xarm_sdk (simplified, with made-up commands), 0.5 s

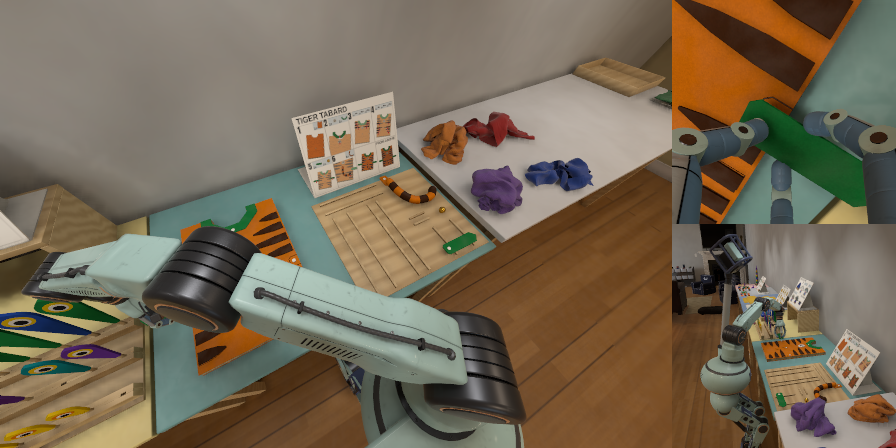R 389 475 66, -2 -21 -98, 4 98 -21, 37, tips 0 -23 144, 26 11 146, -25 12 146. Base. Head -28 55. Camera 39 177 692, 50 -27 -82, -47 -88 0
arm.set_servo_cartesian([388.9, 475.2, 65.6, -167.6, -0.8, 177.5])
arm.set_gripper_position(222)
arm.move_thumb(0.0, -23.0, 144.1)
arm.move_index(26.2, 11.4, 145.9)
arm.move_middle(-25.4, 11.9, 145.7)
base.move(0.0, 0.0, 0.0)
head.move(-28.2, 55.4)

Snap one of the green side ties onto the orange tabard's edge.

arm.set_servo_cartesian([389.6, 478.8, 62.7, -168.0, -0.5, 178.0])
arm.set_gripper_position(133)
arm.move_thumb(0.0, -23.6, 144.4)
arm.move_index(17.7, 9.7, 143.3)
arm.move_middle(-17.6, 10.5, 143.3)
